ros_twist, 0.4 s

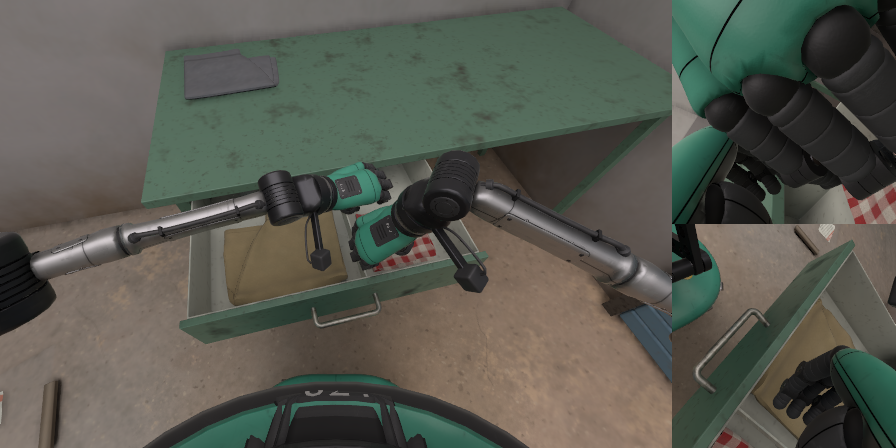R 348 -90 870, 33 -27 -91, -22 91 -35, 34, tips 15 22 124, 21 71 125, 4 71 126, -13 72 121, -28 74 109. L 467 -63 868, 46 -21 -86, -22 91 -34, 34, tips 15 -22 124, 21 -72 125, 4 -72 125, -12 -72 122, -28 -73 109. Base. Head 0 52. Camera 102 0 1334, 56 0 -83, 0 -100 0

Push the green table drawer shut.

right_twist: {linear: {x: 0.000, y: 0.000, z: 0.000}, angular: {x: 0.00, y: 0.00, z: 0.00}}
right_gripper: {position: 0.034}
right_thumb: {thumb_x: 0.000, thumb_y: 0.000, thumb_z: 0.000}
right_index: {index_x: 0.000, index_y: 0.000, index_z: 0.000}
right_middle: {middle_x: 0.000, middle_y: 0.000, middle_z: 0.000}
right_ring: {ring_x: 0.000, ring_y: 0.000, ring_z: 0.000}
right_little: {little_x: 0.000, little_y: 0.000, little_z: 0.000}
left_twist: {linear: {x: -0.002, y: 0.000, z: 0.000}, angular: {x: 0.00, y: 0.01, z: 0.00}}
left_gripper: {position: 0.035}
left_thumb: {thumb_x: 0.000, thumb_y: 0.000, thumb_z: 0.000}
left_index: {index_x: 0.000, index_y: 0.000, index_z: 0.000}
left_middle: {middle_x: 0.000, middle_y: 0.000, middle_z: 0.000}
left_ring: {ring_x: 0.000, ring_y: 0.000, ring_z: 0.000}
left_little: {little_x: 0.000, little_y: 0.000, little_z: 0.000}
cmd_vel: {linear: {x: -0.099, y: 0.000}, angular: {z: 0.000}}
head: {pan: 0.00, tilt: 0.00}
